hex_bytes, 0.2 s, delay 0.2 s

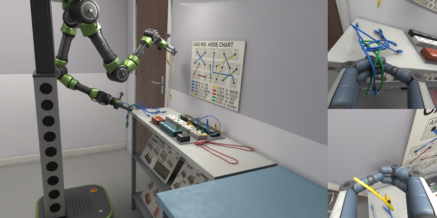R 82 51 1802, 81 53 25, 25 7 -97, 0, tips 0 -4 129, 12 3 130, -12 2 131. L -202 444 1738, 89 40 22, 32 -19 -93, 0, tips 0 4 129, 12 -2 131, -12 -3 130. Base. Camera 1334, 1 24 97, 100 -3 0

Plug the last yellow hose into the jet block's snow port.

800800800800800800FF2800800800800800800800800800800800800800800800FFF800800800800800800800800800800800800
